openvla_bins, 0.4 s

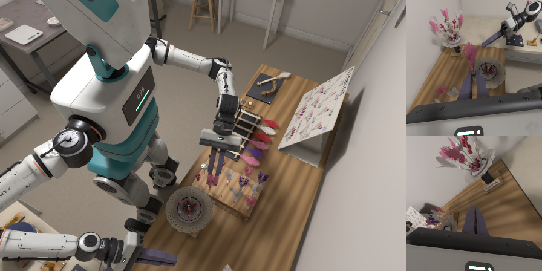R -100 398 785, 87 33 37, -46 82 34, 4. L 30 152 820, -19 97 17, -97 -20 9, 11. Base. Camera 1006, -1 -58 -82

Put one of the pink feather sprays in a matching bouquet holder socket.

128 128 128 128 128 128 14 84 179 99 149 123 117 18 128 128 128
